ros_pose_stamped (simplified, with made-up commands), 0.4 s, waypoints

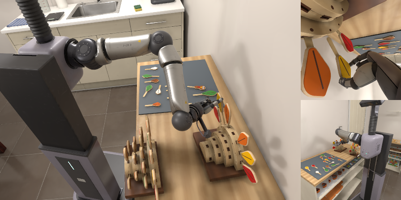R 52 -663 156, 57 -79 23, 64 25 -72, 25, tips 12 14 104, 12 65 105, 5 38 53, -9 36 47. Base. Camera -561 -595 712, 70 24 -67, 23 -97 -11
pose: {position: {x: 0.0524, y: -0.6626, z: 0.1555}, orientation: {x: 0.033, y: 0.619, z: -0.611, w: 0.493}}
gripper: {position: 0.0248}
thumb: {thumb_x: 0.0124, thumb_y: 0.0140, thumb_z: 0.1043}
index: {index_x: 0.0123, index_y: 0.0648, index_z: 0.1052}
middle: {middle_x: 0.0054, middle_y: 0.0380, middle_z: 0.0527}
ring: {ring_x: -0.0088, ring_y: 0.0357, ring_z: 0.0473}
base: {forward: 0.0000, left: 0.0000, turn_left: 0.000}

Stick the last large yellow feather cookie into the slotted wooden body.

pose: {position: {x: 0.0488, y: -0.6646, z: 0.1506}, orientation: {x: 0.030, y: 0.615, z: -0.614, w: 0.493}}
gripper: {position: 0.0097}
thumb: {thumb_x: 0.0134, thumb_y: 0.0267, thumb_z: 0.1024}
index: {index_x: 0.0135, index_y: 0.0530, index_z: 0.1035}
middle: {middle_x: 0.0054, middle_y: 0.0375, middle_z: 0.0531}
ring: {ring_x: -0.0088, ring_y: 0.0357, ring_z: 0.0472}
